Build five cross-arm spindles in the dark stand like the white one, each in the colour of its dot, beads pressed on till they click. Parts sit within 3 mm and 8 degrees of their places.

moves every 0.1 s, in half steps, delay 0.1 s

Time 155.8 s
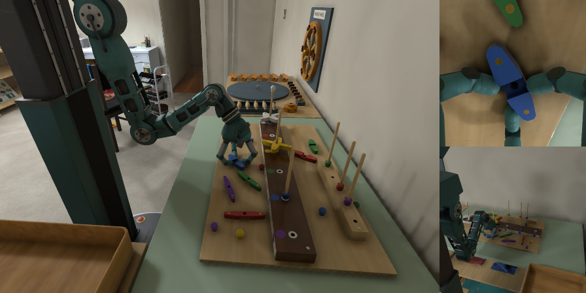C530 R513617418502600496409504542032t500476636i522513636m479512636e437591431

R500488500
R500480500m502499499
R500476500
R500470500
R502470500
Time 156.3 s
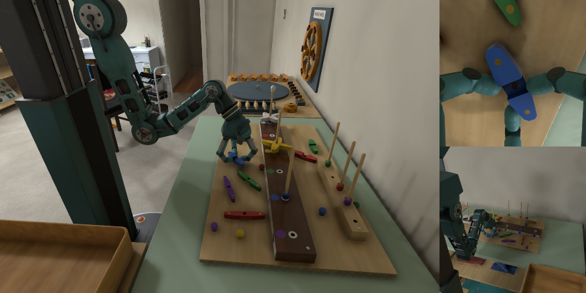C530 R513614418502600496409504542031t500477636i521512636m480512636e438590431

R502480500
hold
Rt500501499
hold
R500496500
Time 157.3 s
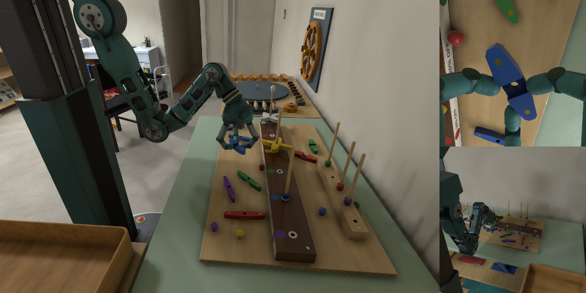C530 R514599417502600496413504548031t500477636i521512636m480512636e449587430

R531422451500538498500
R535436444499538496500
R536448439499538494500
R538458435499538496500i496497498
R539466433500538500500i496497498
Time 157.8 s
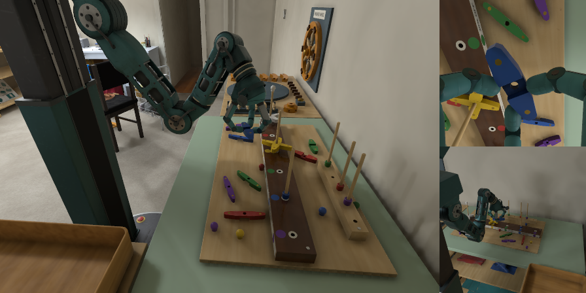C530 R521580405504600495433506574031t500477636i521512636m480512636e469577425

R543472430500538502500i497497498
R546476427501538504500i497497498
R547480423501538504500i497497498
R550482418500538502500i497497498
R550482416500536500500
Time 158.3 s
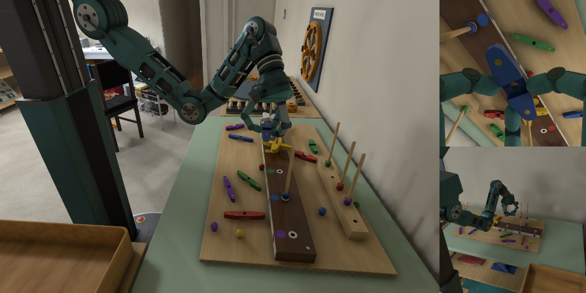C530 R533573386500600496462504592031t500477636i521512636m480512636e482564416

R548482418500532498500
R540490435500524498500m501500500
R528498455498514498500m501500500
R514502479498506498500
hold
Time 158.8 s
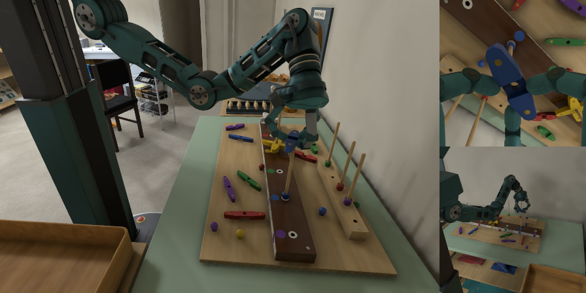C530 R543570368498600496486503599031t500477636i521512636m480512636e490549406

hold
hold
hold
R500504502502500498500
R500508502
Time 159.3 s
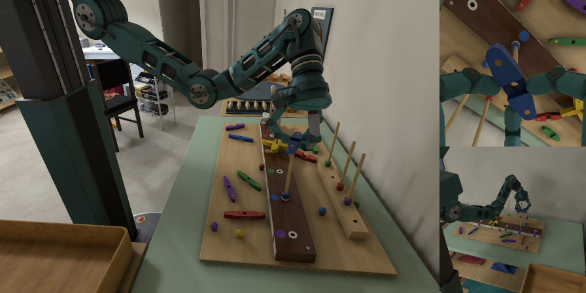C530 R544570367499600496487504599031t500477636i521512636m480512636e490549406

R500512500502500498500
R500512500502500498500
R500512500
R500512500
R500510500
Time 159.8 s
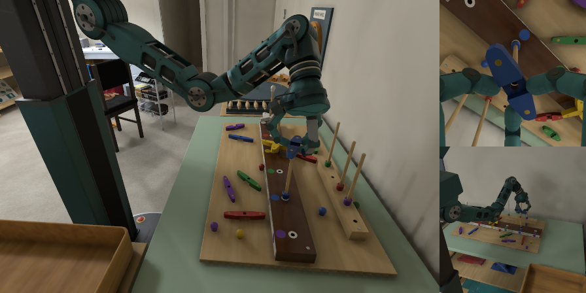C530 R544573367501600497487503599031t500477636i521512636m480512636e489551406

hold
hold
hold
R498528500498500500500
R498556500496500501500
R498568500494498501500
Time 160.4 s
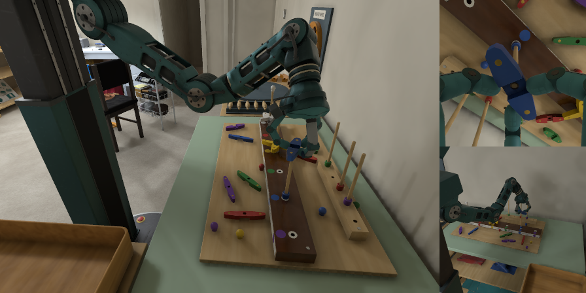C530 R544576367501600497487503599031t500477636i521512636m480512636e488553406

R500558500494498501500
R500544500496500501500
R500532500494500501500
R500518500482500502500
R500508502470500504500
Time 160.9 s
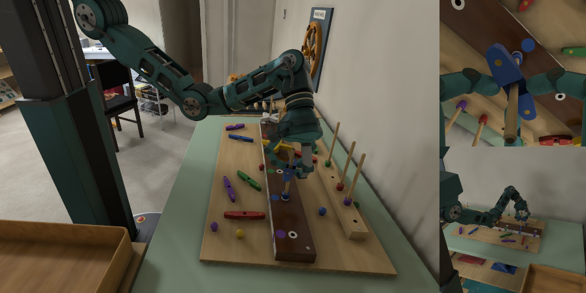C530 R544589367500600492486508599031t500477636i521512636m480512636e484559409

R501500504464500505500
R500500502464500505500
R500498500464500505500i497497499m502500499
R500500500467500507500i497497499m502500499
R500500502476500505500i497497498m502500499
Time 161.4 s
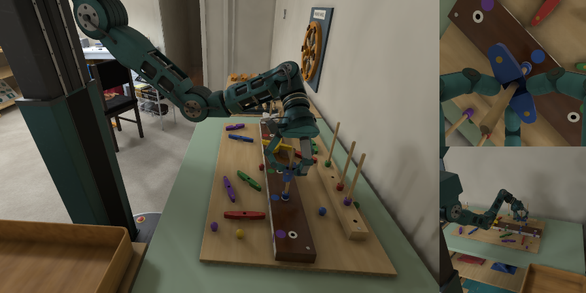C530 R544590366496593464485535592031t500477636i521512636m480512636e483564417

R500500502492500502500i497497498m501500500
R498498500510500498500i497497498m501500500
R500500498522500496500i497497498m501500500
R499514496518500496500i497497498
R500530498i497497498m502500499
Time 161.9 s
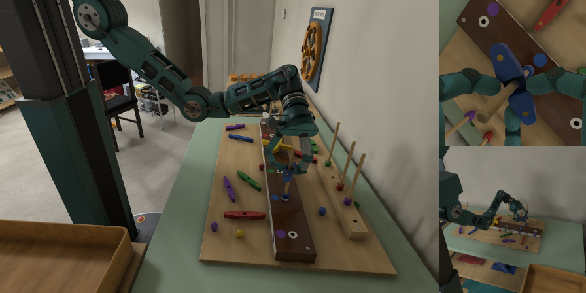C530 R544590366495592461485538591031t500477635i521512636m480512636e483564418

R500542502i497497498m502500499
R500544502i497497498m502500499
R500542502
R500538500
R500530500
